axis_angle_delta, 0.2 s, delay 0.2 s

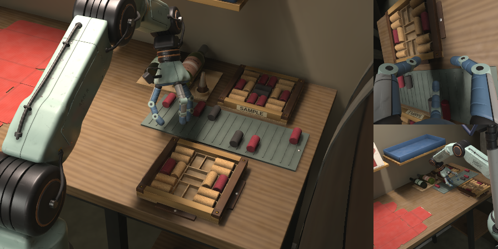R 505 -136 70, -48 -27 -83, 66 51 -55, 68, tips 0 -42 146, 36 21 147, -37 21 147. Base. Camera -543 -395 915, 76 17 -62, 24 -97 3

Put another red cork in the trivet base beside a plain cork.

position: 5.8 2.2 0.1; rotation: -0.31 0.09 0.95 17.2; thumb: 0.0 0.0 0.0; index: 0.0 0.0 0.0; middle: 0.1 0.1 -0.1
base: 0.0 0.0 0.0
